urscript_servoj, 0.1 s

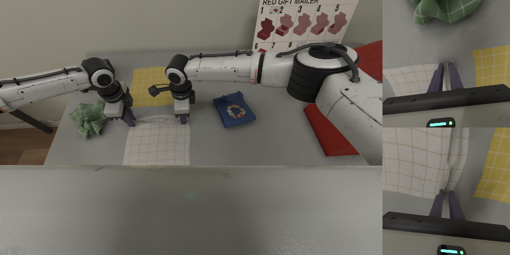R joints 77 1 -104 69 82 -73 -23, 467 33 13, 0 0 -100, 100 6 0, 16. L joints 67 48 -89 96 72 -76 -36, 454 247 13, 0 0 -100, 100 6 0, 16. Torso joints 395. Base. Head 0 62. Camera 134 0 565, 47 0 -88, 0 -100 0
servoj([1.3416, 0.0226, -1.8079, 1.2009, 1.4329, -1.2661, -0.4045]) # right
rq_move(223) # right
servoj([1.1656, 0.8335, -1.5546, 1.6778, 1.2600, -1.3215, -0.6330]) # left
rq_move(223) # left
set_torso([0.395])
set_base([0.000, 0.000, 0.0000])
set_head([0.0016, 1.0823])

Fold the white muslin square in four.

servoj([1.3384, 0.0217, -1.8092, 1.1976, 1.4312, -1.2634, -0.4061]) # right
rq_move(231) # right
servoj([1.1624, 0.8341, -1.5564, 1.6788, 1.2570, -1.3178, -0.6314]) # left
rq_move(231) # left
set_base([0.000, 0.000, 0.0002])
set_head([0.0006, 1.0810])
